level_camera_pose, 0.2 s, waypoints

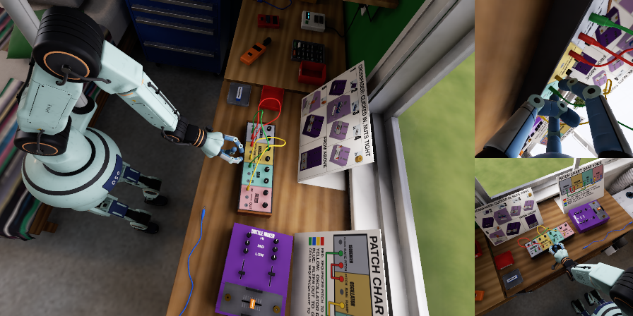R 53 792 384, 84 54 -9, 53 -84 -11, 27, tips 0 28 102, 15 8 147, -16 10 146. Base. Camera 1759, 6 90 42, 100 -6 0
R513698346584554491553416489027t500500500i500500500m500500500 B500500500

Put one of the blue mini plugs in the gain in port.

R505697343576565492561426473026m501499500
